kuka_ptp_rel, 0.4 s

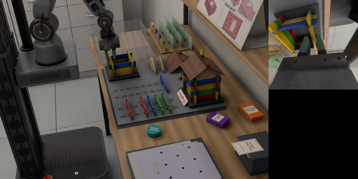R joints 14 11 141 0 28 -105, 341 -67 108, 1 0 -100, -100 -2 -1, 22. Torso joints 471. Base. Camera 224 -1614 890, 12 84 -53, 98 -18 -7

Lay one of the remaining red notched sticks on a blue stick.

PTP_REL {A1 13.80, A2 2.49, A3 -7.42, A4 0.16, A5 4.96, A6 -13.92}
